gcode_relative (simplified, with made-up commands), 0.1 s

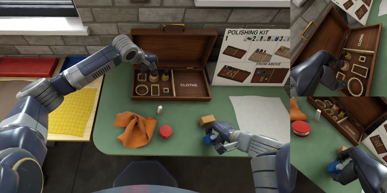R 266 -296 50, -9 3 -100, 98 15 -9, 33, tips 15 21 124, 24 68 126, 6 70 125, -10 40 63, -21 39 57. L 557 -22 152, 1 0 -100, -74 67 -1, 39, tips 15 -9 124, 15 -84 125, 6 -44 74, -10 -41 64, -22 -39 57. Base. Head 0 59. Camera 101 -2 676, 52 0 -86, 0 -100 0

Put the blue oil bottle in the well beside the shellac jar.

T1 G91 G1 X4.4 Y4.1 Z13.5 A0.0 B0.1 C-0.3 S18.0
T1 M100 (index) -1.0 -1.4 -0.2
T1 M100 (ring) 0.0 0.0 -0.9
T2 G91 G1 X-20.8 Y9.0 Z-1.2 A0.0 B0.0 C-2.9 S39.7
